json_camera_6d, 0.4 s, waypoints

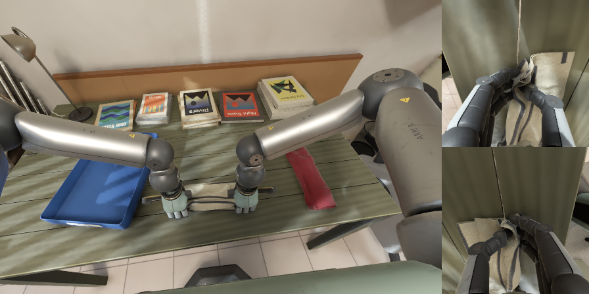R 80 213 655, 1 62 79, 12 78 -61, 3, tips 0 -13 144, 23 -1 145, 0 8 148, -23 1 145. L -144 225 645, 0 63 78, -11 -77 62, 4, tips 0 13 144, 23 -1 145, 0 -9 147, -23 -2 146. Base. Camera 665, 0 -63 -78
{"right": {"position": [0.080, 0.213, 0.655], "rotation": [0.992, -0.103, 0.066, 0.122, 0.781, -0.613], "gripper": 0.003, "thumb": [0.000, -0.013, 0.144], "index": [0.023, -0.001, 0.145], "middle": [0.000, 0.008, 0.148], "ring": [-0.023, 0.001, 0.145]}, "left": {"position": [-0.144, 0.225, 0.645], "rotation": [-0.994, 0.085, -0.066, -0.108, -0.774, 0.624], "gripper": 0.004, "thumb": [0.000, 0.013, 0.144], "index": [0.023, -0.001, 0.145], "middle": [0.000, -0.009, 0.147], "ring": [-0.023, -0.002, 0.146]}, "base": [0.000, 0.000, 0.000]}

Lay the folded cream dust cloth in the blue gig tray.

{"right": {"position": [0.078, 0.172, 0.624], "rotation": [0.992, -0.103, 0.067, 0.122, 0.780, -0.613], "gripper": 0.000, "thumb": [0.000, 0.001, 0.138], "index": [0.023, -0.007, 0.143], "middle": [0.000, -0.003, 0.144], "ring": [-0.023, -0.003, 0.143]}, "left": {"position": [-0.146, 0.185, 0.614], "rotation": [-0.994, 0.086, -0.066, -0.108, -0.773, 0.625], "gripper": 0.000, "thumb": [0.000, 0.001, 0.139], "index": [0.023, 0.004, 0.144], "middle": [0.000, -0.001, 0.144], "ring": [-0.023, 0.003, 0.143]}, "base": [0.000, 0.000, 0.000]}
